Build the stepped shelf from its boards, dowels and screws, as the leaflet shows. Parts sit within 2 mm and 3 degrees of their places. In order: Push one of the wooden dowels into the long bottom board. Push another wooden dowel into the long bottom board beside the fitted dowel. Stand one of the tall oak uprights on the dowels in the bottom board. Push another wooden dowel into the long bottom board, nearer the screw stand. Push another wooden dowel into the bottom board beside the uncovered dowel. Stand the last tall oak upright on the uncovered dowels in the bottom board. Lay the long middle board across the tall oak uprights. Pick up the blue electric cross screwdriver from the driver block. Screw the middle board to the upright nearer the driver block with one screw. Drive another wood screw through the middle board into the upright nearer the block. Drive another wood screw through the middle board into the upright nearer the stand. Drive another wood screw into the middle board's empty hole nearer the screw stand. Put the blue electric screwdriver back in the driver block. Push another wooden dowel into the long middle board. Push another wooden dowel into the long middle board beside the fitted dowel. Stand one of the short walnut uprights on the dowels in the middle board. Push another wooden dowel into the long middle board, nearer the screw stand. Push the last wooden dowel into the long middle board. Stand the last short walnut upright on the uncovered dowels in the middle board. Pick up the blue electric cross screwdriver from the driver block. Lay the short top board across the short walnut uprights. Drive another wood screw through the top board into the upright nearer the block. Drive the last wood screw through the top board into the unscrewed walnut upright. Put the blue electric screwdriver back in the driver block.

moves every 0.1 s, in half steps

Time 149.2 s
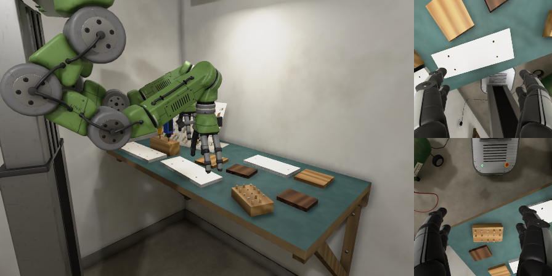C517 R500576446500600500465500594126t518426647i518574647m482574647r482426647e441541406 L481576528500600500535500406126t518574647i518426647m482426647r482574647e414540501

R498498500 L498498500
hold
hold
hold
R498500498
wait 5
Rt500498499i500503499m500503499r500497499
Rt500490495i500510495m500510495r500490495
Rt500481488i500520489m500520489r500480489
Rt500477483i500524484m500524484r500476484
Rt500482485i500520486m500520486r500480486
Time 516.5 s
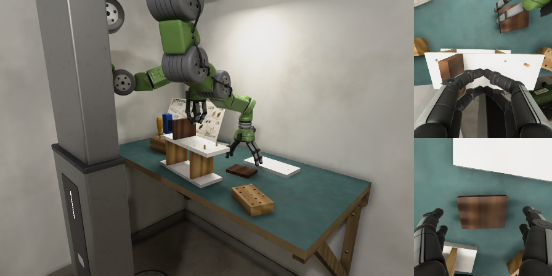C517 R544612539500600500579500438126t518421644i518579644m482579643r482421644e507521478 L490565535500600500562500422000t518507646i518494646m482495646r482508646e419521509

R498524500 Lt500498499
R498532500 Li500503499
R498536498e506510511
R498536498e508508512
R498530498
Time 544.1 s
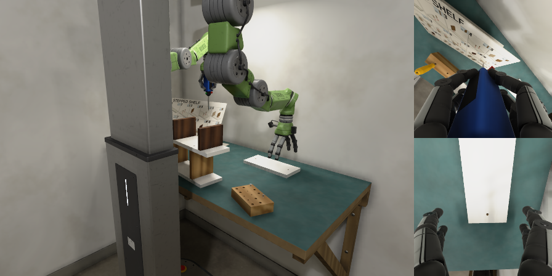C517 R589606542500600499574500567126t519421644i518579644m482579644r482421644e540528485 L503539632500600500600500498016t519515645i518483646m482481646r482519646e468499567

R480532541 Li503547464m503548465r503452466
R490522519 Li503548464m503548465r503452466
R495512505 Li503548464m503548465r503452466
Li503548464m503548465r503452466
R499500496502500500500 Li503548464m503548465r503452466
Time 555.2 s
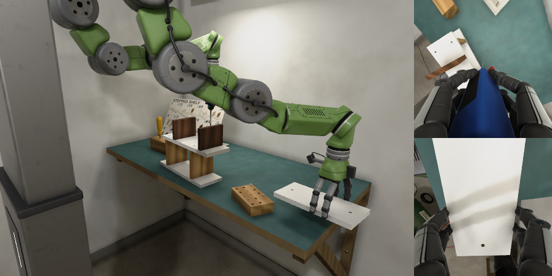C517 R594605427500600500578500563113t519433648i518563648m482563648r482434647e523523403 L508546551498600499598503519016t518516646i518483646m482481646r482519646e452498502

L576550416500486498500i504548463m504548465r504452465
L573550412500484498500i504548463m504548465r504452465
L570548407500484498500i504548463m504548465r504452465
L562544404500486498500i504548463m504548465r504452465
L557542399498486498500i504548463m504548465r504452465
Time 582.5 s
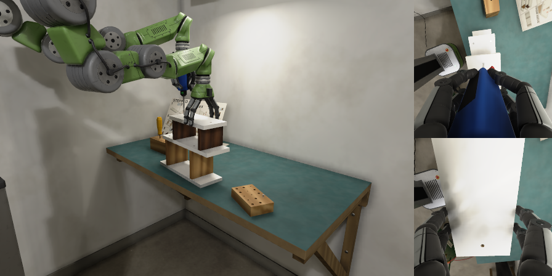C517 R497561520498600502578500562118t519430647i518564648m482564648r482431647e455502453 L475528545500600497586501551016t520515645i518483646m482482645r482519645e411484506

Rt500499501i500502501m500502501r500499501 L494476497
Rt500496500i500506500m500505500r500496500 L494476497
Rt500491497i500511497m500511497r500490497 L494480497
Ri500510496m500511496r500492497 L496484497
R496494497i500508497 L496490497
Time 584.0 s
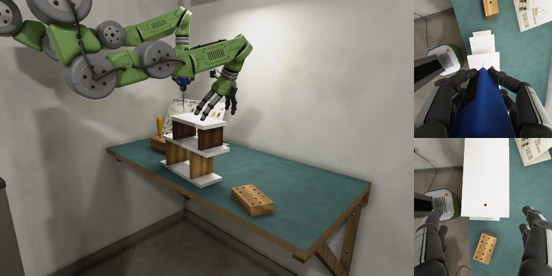C517 R512550498469589534574500567126t519421644i518578644m482579644r482421644e467501433 L475523545500600498586501551016t520515645i518483646m482482646r482519645e412480506

R561520412538492536500
R555526421535492533500
R547522431529494530500
R532516447523496520500
R517510464514498513500
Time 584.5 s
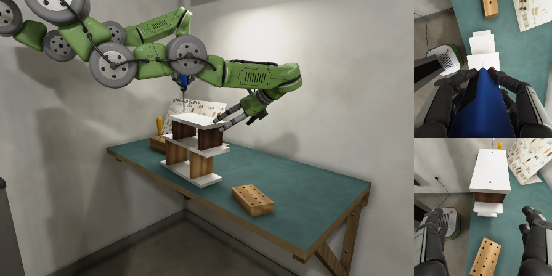C517 R526555479444563554570500572126t519421644i518578644m482579644r482421644e487499423 L476523545500600498586501551016t520515645i518483646m482482646r482519645e411480506

R503504484
hold
hold
hold
hold
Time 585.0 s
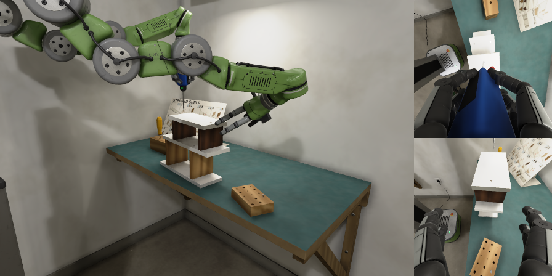C517 R526555478443560555570500572126t519421644i518578644m482579644r482421644e489499422 L475523545500600498586501551016t520515645i518483646m482482646r482519645e411480507

hold
hold
R494498499
hold
hold
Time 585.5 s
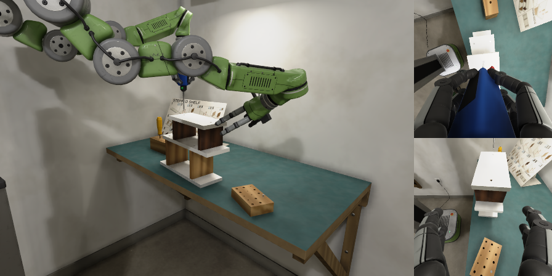C517 R527555477443560555570500572126t519421644i518578644m482579644r482421644e489499422 L475523545499600498586501551016t520515645i518483646m482482646r482519645e411480506

hold
hold
R496494499 L494492497
R496482499e504488501 L494480497e504482503
R494468499e504476501 L494466497e504468503
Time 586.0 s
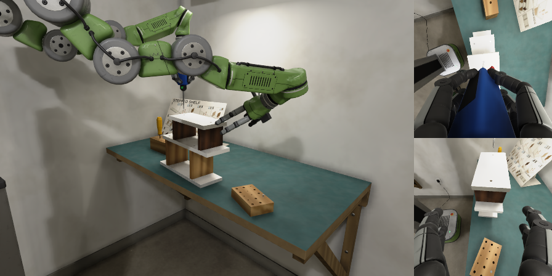C517 R527554478443560555570500572126t519421644i518578644m482579644r482421644e489498422 L475522545499600498586502551016t520515645i518483646m482482646r482519645e411479506

R494464497e504470501 L494462499e502462500
R494474497e504476501 L492474499e502474500
hold
hold
hold
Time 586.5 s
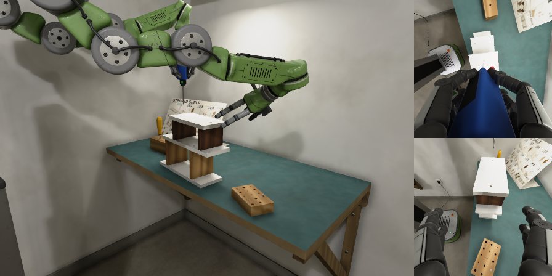C517 R527549477443561555570500572126t519421644i518578644m482579644r482421644e489493422 L475517545500600498586501551016t520515645i518483646m482482646r482519645e411474506

hold
L494496497
B501498499
B505491497
B512480493
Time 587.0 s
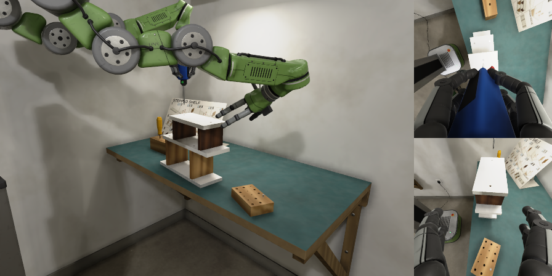C517 R527549477443561556570500572126t519421644i518578644m482579644r482421644e491493421 L476517545500600498586501550016t520515645i518483646m482482646r482519645e413474506

B519469488
B524459484
R513508496502500502500 B528452482
R507504495 B530448480
B530449480
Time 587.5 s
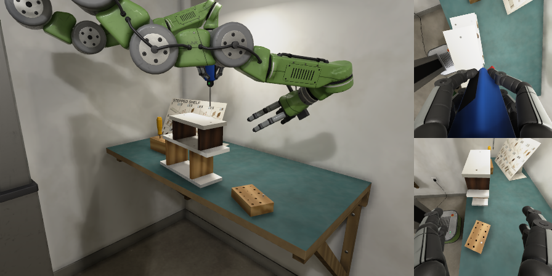C517 R557550464446560559574500567126t519421644i518578644m482579644r482421644e516493411 L510517535499600498589502545016t520515645i518483646m482482646r482519645e443474500

B529451481
B526456483
B521463486
B516472489
R490494500 B510483493
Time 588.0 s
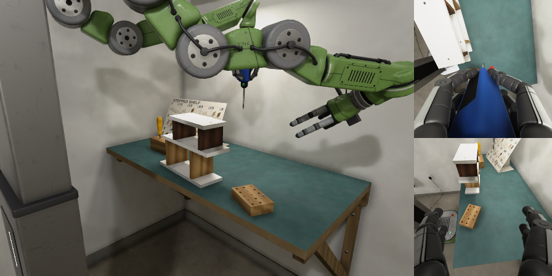C517 R584550449449560562578500563126t519421644i518578644m482579644r482421644e539493398 L541517522499600498592502540016t520515645i518483646m482482646r482519645e472474491

hold
hold
hold
hold
hold
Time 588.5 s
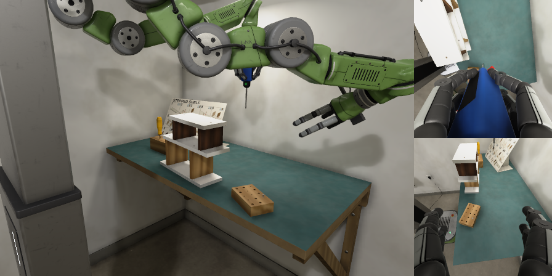C517 R584549448450560562578500563126t519421644i518578644m482579644r482421644e541493397 L541517522500600498592501540016t520515645i518483646m482482646r482519645e474474491

hold
hold
hold
hold
hold
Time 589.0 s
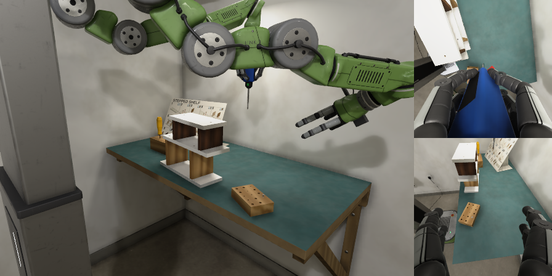C517 R586550448450560562578500563126t519421644i518578644m482579644r482421644e541493397 L543517521499600498592502540016t520515645i518483646m482482646r482519645e475474491

L492504490
L496518475
L502540454500498500500
L505556438500496500500
L506572426500494500500
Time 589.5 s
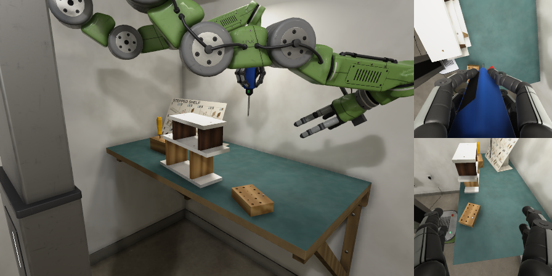C517 R585549448450560562578500563126t519421644i518578644m482579644r482421644e542493397 L544525513499600498591502541016t520515645i518483646m482482646r482519645e474482486

L505578420500494498500
L503582415500494500500
L505582416500494500500
L507582416
R496498499 L508584414498496498500
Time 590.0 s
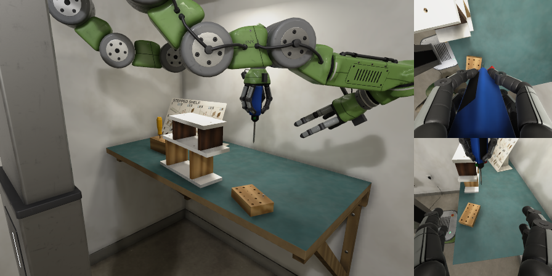C517 R585549448450560562578500563126t519421644i518578644m482579644r482421644e541493397 L547548491499600498589502546016t520515645i518483646m482482646r482519645e473500474

L508582414498494498500
L508584414498494498500
L507580418500494498500
L506576424
L503566440498496498500
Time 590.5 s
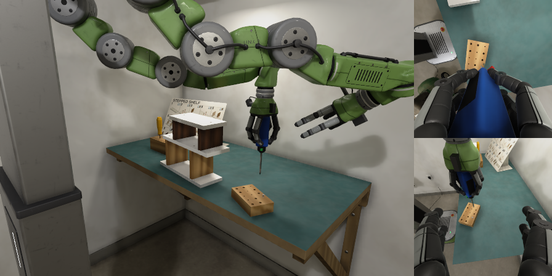C517 R585549448450560562578500563126t519421644i518578644m482579644r482421644e542493397 L550570469500600498587501550016t520515645i518483646m482482646r482519645e472510464

L502552458
L502532478
L498518491
hold
L496498501
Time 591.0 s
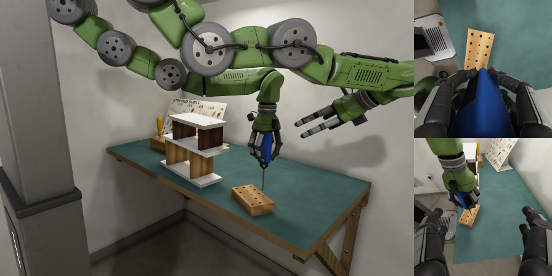C517 R585549448450560562578500563126t519421644i518578644m482579644r482421644e541493397 L551580463500600498586501551016t520515645i518483646m482482646r482519645e473512461

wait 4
L496494499
hold
L496494501
hold
hold
hold
L496498499t499467479i499547466m499548466r499453467
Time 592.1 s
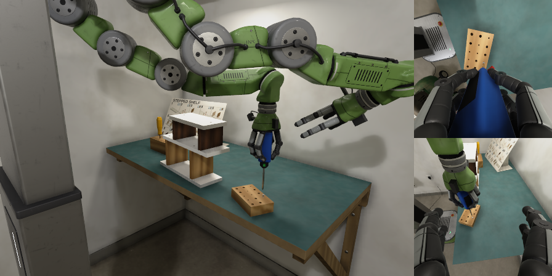C517 R585549448450560562578500563126t519421644i518578644m482579644r482421644e542493397 L551579463500600498586501551016t520515645i518483646m482482646r482519645e473511461

L496500497
L499506496
L499510496
L498510498502500502500
L498510498
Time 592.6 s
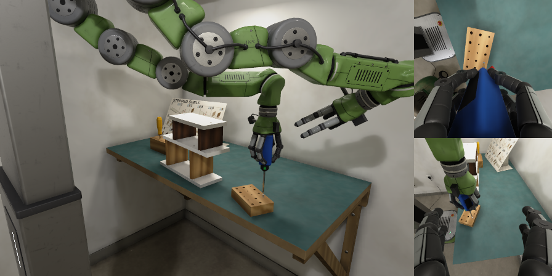C517 R585549448450560562578500563126t519421644i518578644m482579644r482421644e542493397 L551582462500600498586501551015t520515645i518483646m482482646r482519645e474510461

L498508498
L494508499
L494504501
L492506501
hold
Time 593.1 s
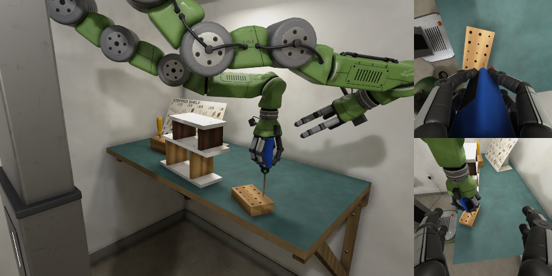C517 R585549448450560562578500563126t519421644i518578644m482579644r482421644e542493397 L552584462499600498586501551015t520515645i518483646m482482645r482519645e475508460

hold
L494500501
L494498501
hold
L496496499
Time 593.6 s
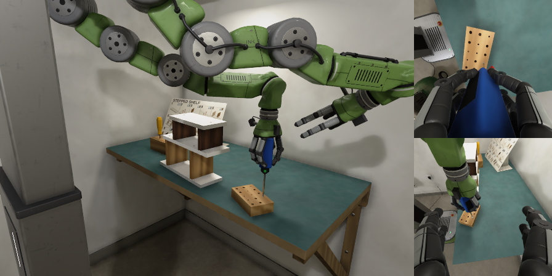C517 R585549448450560562578500563126t519421644i518578644m482579644r482421644e542493397 L552584462499600498586501551015t520515645i518483646m482482645r482519645e475508460

hold
hold
hold
L494490499
L494482499
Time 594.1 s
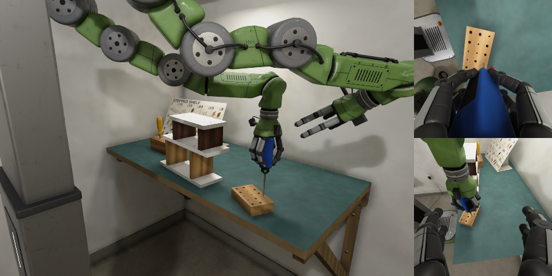C517 R585549448450560562578500563126t519421644i518578644m482579644r482421644e542493397 L552584462499600498586502551015t520515645i518483646m482482646r482519645e475508460

L496468501
L496456501
L494448499
L496442501500500498500
L496436509501500494500
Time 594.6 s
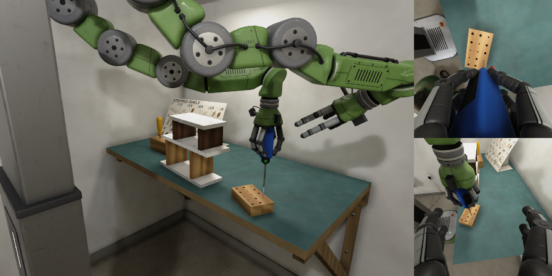C517 R585549448450560562578500563126t519421644i518578644m482579644r482421644e542493397 L552574462500600498586501551015t520515645i518483646m482482646r482519645e474509460

L494430519503500486500
L494420533502500476500
L491412547504500466500
L491406557508500459500
L491406561508500455500
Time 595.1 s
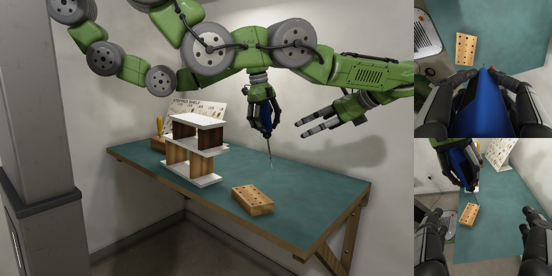C517 R585549448450560562578500563126t519421644i518578644m482579644r482421644e542493397 L552553472525597502583478550015t520515645i518483646m482482646r482519645e463518464

L491412557508500457500
L495422552509500461500
L497444538507500473500
L498464524503500482500
L496482511
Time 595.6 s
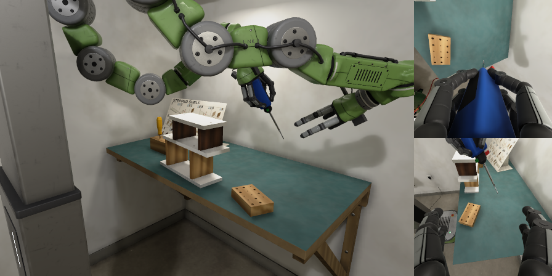C517 R585549448450560562578500563126t519421644i518578644m482579644r482421644e542493397 L552536484552585507573451548015t520515645i518483646m482482646r482519645e454524467

hold
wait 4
L496498499
hold
hold
hold
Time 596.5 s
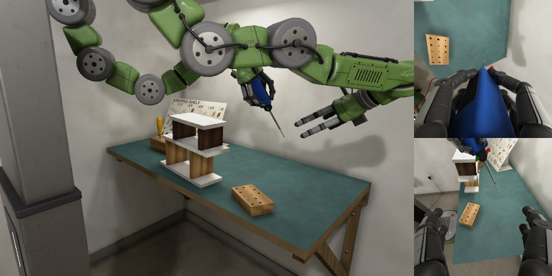C517 R585549448450560562578500563126t519421644i518578644m482579644r482421644e542493397 L552535484553584507572450548015t520515645i518483646m482482646r482519645e454524467

B500503500
B500511500
B500524500
B500537500
B500548500
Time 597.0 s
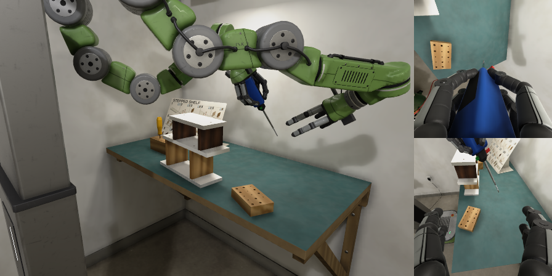C517 R578550455450560563578500563126t519421644i518578644m482579644r482421644e535493404 L545535491553585508573451548015t520515645i518483646m482482646r482519645e448524474

B500556501
B500562501
B501566501
B501566500
B500564501
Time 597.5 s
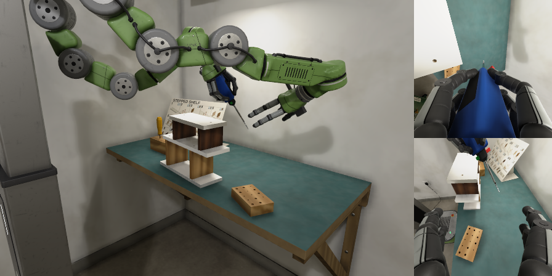C517 R554549481450560562578500563126t519421644i518578644m482579644r482421644e513493428 L520535517553584507572450548015t520515645i518483646m482482646r482519645e425524497

B500558501
B500551501
B500543500
B500532500
B500519500
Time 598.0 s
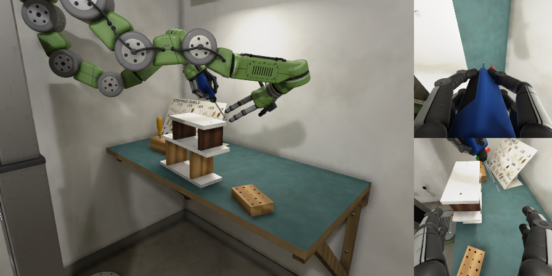C517 R537549498450561562578500563126t519421644i518578644m482579644r482421644e495493446 L503535534553584507572450549015t520515645i518483646m482482646r482519645e407524515

hold
hold
hold
hold
hold
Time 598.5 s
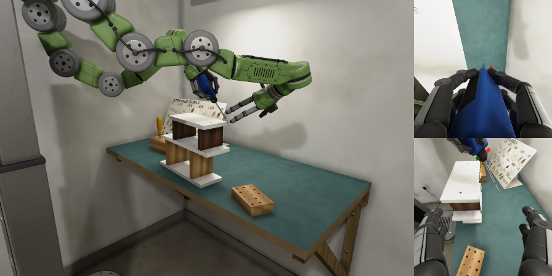C517 R538550496450560562578500563126t519421644i518578644m482579644r482421644e494493447 L505535533553585508572451548015t520515645i518483646m482482646r482519645e406524516

hold
hold
hold
hold
hold
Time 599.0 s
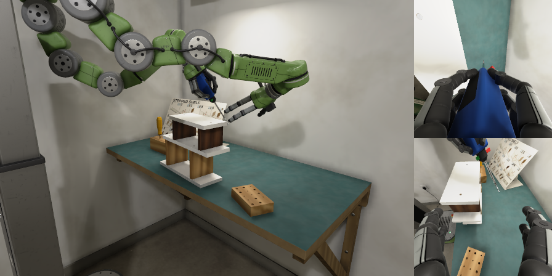C517 R537549498450560562578500563126t519421644i518578644m482579644r482421644e494493447 L503535534553584507572450549015t520515645i518483646m482482646r482519645e406524517

R491510494e496518499 L501486492499500504500
R481524494e486540497 L505470487498500510500
R467548490e475564493 L508446477497502518500
R458568486e469564492 L512430466495502528500e537450499
R449588480 L513418450493500535500
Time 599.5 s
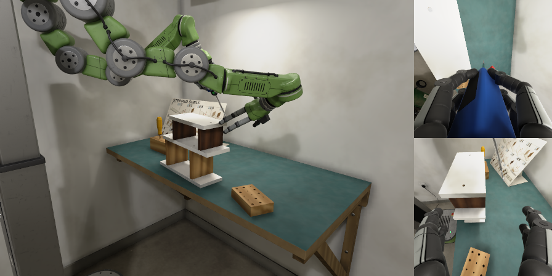C517 R531562495450560562578500563126t519421644i518578644m482579644r482421644e488504445 L506525528540592505579463549015t520515645i518483646m482482646r482519645e416513516

R447596478 L514420435492500541500
R449594480 L507430428492500543500
R450588485 L497458428492500543500
R456568496 L489480437493500535500
R465548504 L484498452495500526500
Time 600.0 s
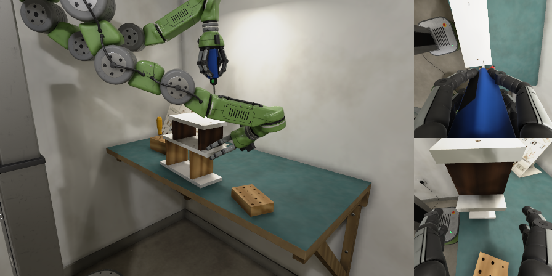C517 R519584492450560562578500563126t519421644i518578644m482579644r482421644e479519443 L507514510504600498586497550015t520515645i518483646m482482646r482519645e431482510

R476526510e494514501 L486508475497500516500e504448489
R486512510e495512503 L490506490e499468496
R493502507 L494502499e498490500
L494502501
R498496500500502500500
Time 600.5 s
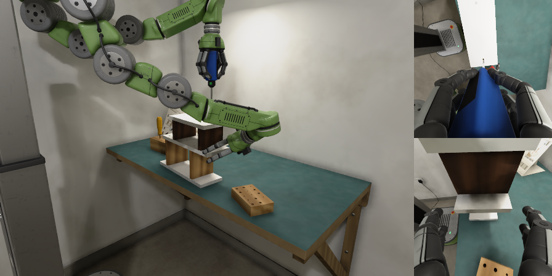C517 R517587493450560562578500563126t519421644i518578644m482579644r482421644e477522444 L506515508500600497586501551015t520515645i518483646m482482645r482519645e431475508

hold
hold
R496496499
R496494499
L491496502
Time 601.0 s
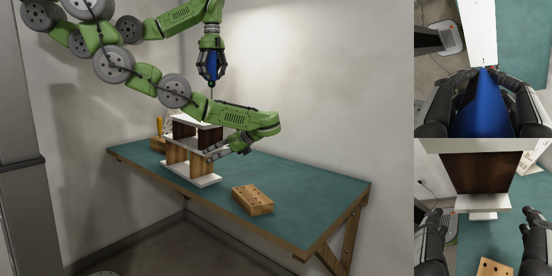C517 R517587493450560563578500562126t519421644i518578644m482579644r482421644e476522444 L506515508500600498586501550015t520515645i518483646m482482645r482519645e431476508

hold
hold
hold
R493500503
R491502506
R486508512
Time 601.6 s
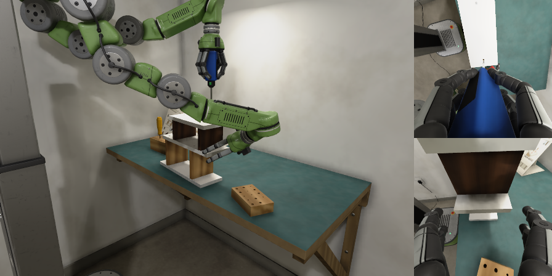C517 R517587494450560562578500562126t519421644i518578644m482579644r482421644e476522444 L505515508500600498586501550015t520515645i518483646m482482645r482519645e431476508

R483512517
R480514519500498500500
R483512517
R485510514
R488506510
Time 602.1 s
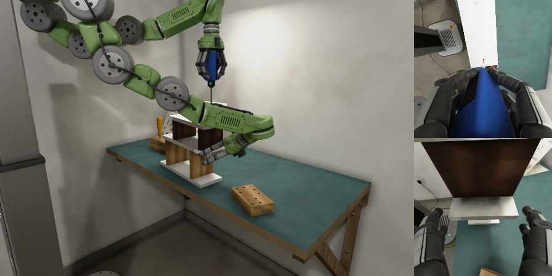C517 R513591498449560562577501563126t519421644i518578644m482579644r482421644e474524446 L505515508500600497586501550015t520515645i518483646m482482645r482519645e431476508

hold
hold
Rt500506502i500498501m500498501r500504502
Rt500512503i500492503m500492503r500510503
Rt500514502i500489503m500489503r500513502
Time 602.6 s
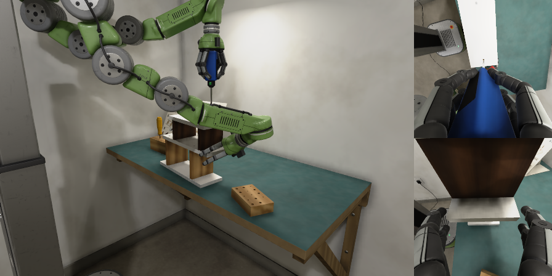C517 R513592499449560562578500563126t519429647i518574646m482574646r482427646e474525446 L505515508500600498586501550015t520515645i518483646m482482645r482519645e431476508

Rt500508501i500490502m500490502r500511501
Ri500489501m500489501r500510500
Rt500490498i500495500m500495500r500504500
Rt500489498i500501500m500496500r500504500
Rt500495499i500499500m500501500r500501500
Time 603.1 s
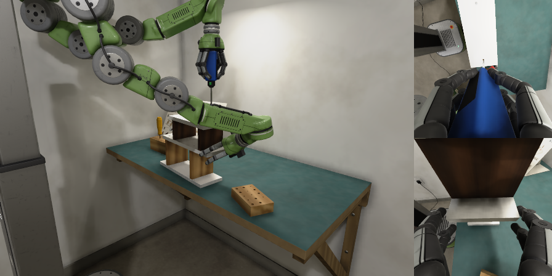C517 R513592499449560562578501563126t519424645i518567646m482563647r482439647e474525446 L505515508500600497586501551015t520515645i518483646m482482645r482519645e431476508

Rt500522504i500473503m500476502r500525501
Rt500541505i500447498m500450497r500549496
Rt500551500i500430488m500435486r500563485
Rt500544500i500435490m500455488r500543488
Rt499545497i500435486m500481490r500519491
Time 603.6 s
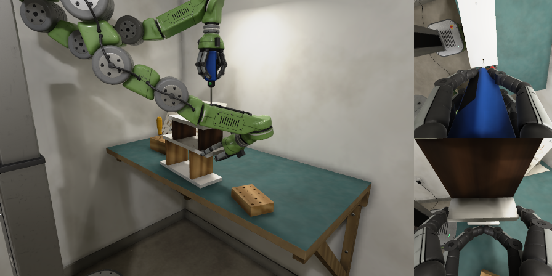C517 R513592498449560562578500563113t519434648i518564647m482506641r482495639e474525446 L505515508500600498586501550015t520515645i518483646m482482645r482519645e431476508

Rt499539497i500445492m500507502r500493503
Rt499531499i500456496m500517504r500484505
R498498500500500498500t499523501i500467499m500526506r500474507
Rt500517502i500472501m500526505r500474505
Rt500515503i500476502m500521503r500480503
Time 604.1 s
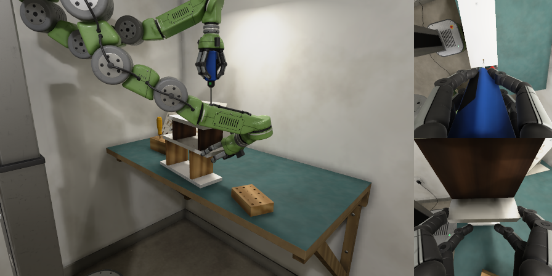C517 R513592499449560562578501563115t519435645i518565645m482533646r482469646e473525446 L505515508500600497586501551015t520515645i518483646m482482645r482519645e431476508

Rt500514502i500478502m500514501r500486501
Rt500513502i500480502m500510500r500491500
Rt500513502i500482502m500507500r500493500
Rt500512502i500483502m500505500r500495500
Ri500484502m500504500r500496500
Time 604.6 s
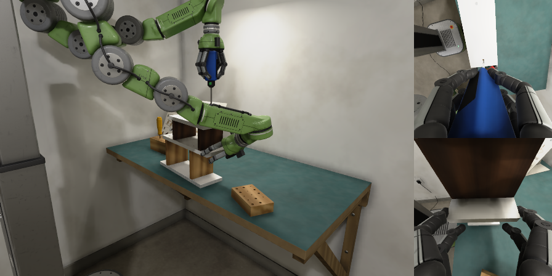C517 R513592499449560562578501563115t519434645i518565645m482546647r482456647e474525446 L505515508500600497586501550015t520515645i518483646m482482645r482519645e431476508

Rt499511502r500497500
Ri500485502m500502500
Rm500502500r500498500
hold
L494498499
L494502499
Rr500499500 L494506497
L496508497e502502500
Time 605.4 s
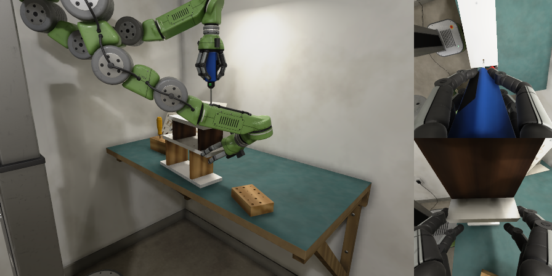C517 R513592499450560562578501563115t518434645i518565645m482549647r482454647e473525446 L505516508500600497586501551015t520515645i518483646m482482645r482519645e431477508

L494510499e502500500
L494508501
L494506499
Rt500510502 L496502499
L496500499
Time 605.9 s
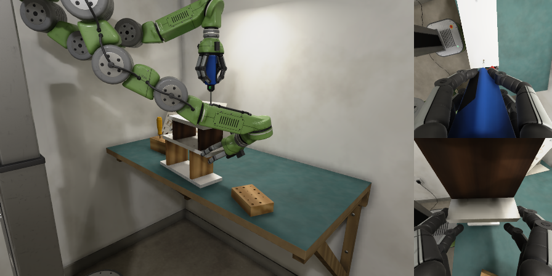C517 R513592499450560562578501563115t518434645i518565645m482549647r482453647e474525446 L505519508500600497586501550015t520515645i518483646m482482645r482519645e430478508

hold
hold
hold
L494500501
L494502501
L496506501
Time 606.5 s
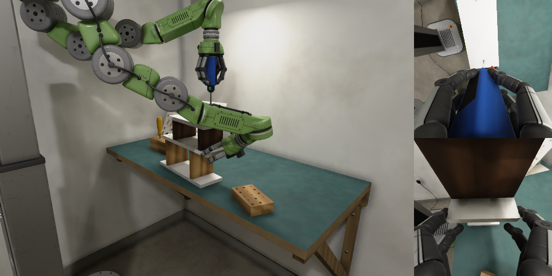C517 R513592499450560562578500563115t518434645i518565645m482549647r482453647e474525446 L505520508500600497586501550015t520515645i518483646m482482645r482519645e430479508

L496508499
L494512499500498500500
L494512499
L494512501
R500498500 L496508501
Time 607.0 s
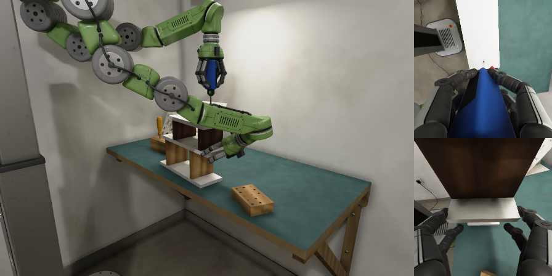C517 R513592499450560562578500563115t518434645i518565645m482549647r482453647e474525446 L505523508500600497586501551015t520515645i518483646m482482645r482519645e430482508

L494512501
L494514501
L496516501
hold
L496518501
